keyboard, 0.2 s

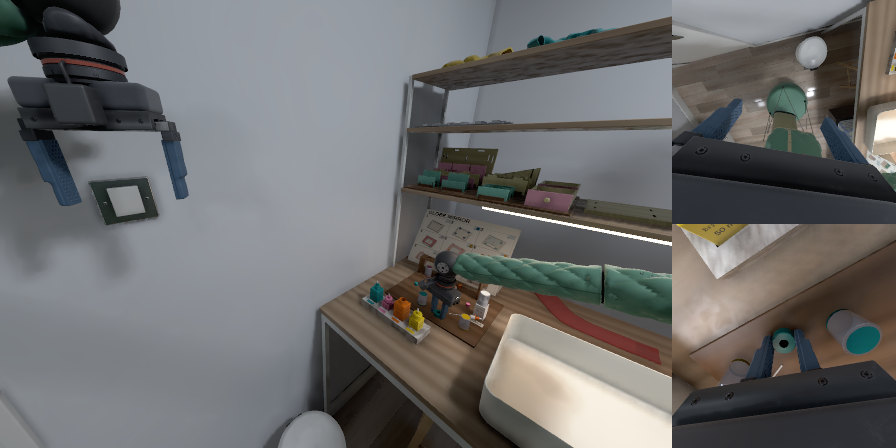R 382 604 666, 0 100 0, -42 0 91, 30. L -270 64 285, 0 100 0, 96 0 27, 110. Base. Camera 627, 0 35 94, 100 0 0

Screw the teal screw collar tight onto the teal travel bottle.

R> a2 r5 w1 q1 x6
